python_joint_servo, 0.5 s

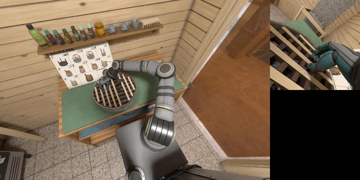R joints 41 74 72 91 -30 46 -68, 497 177 86, 0 14 -99, 1 99 14, 19, tips 13 24 105, 20 55 105, 6 55 105. Torso joints 520. Base. Head -22 56. Camera 6 132 720, 51 -21 -83, -37 -93 0
arm.servo_j([0.717, 1.293, 1.256, 1.589, -0.531, 0.800, -1.185])
arm.gripper.move(0.019)
arm.move_thumb(0.013, 0.024, 0.105)
arm.move_index(0.020, 0.055, 0.105)
arm.move_middle(0.006, 0.055, 0.105)
torso.move(0.520)
base.move(0.000, 0.000, 0.000)
head.move(-0.383, 0.983)

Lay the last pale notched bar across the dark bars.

arm.servo_j([0.719, 1.278, 1.267, 1.586, -0.522, 0.813, -1.178])
